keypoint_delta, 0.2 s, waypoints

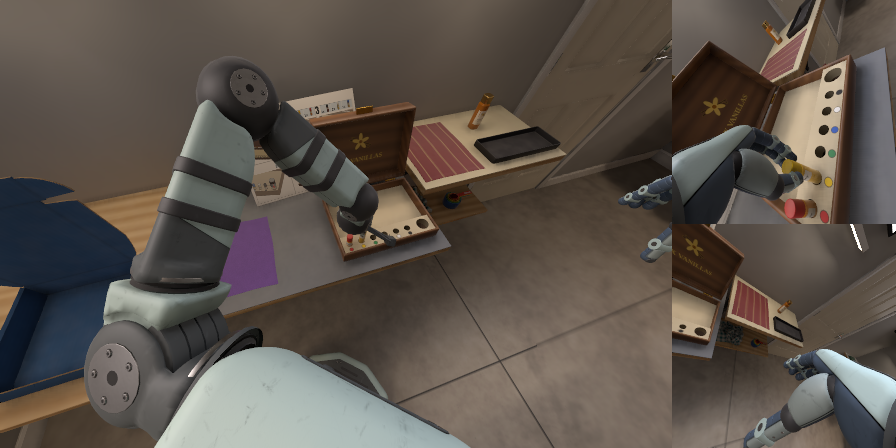R 418 267 183, 0 100 -1, 41 1 91, 81, tips 13 -10 103, 18 89 104, 3 90 105, -11 90 102. L 78 555 368, 0 100 0, -31 0 -95, 11, tips 13 -27 104, 20 -50 105, 5 -50 105, -9 -36 46. Base. Head 24 55. Camera 650, 0 82 57, 100 0 0

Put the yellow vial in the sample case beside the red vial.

R500500500 L500500500503501510496501490t501491497i499506498m500504499r500500500 B500500500
